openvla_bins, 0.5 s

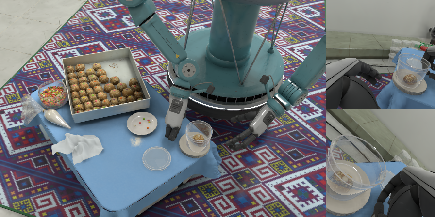R 37 89 1076, -5 71 71, -39 64 -66, 0, tips 18 37 106, 19 53 108, 7 43 69. L 223 74 1066, -74 32 59, 24 -69 68, 92, tips 15 7 124, 21 -100 125, 4 -100 125. Camera 851, 2 -70 -72

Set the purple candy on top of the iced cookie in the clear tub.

131 128 128 128 128 128 0 128 128 128 128 128 128 128 128 128 128 128 128 128 128 128 245 128 128 128 128 128 128 128 128 128
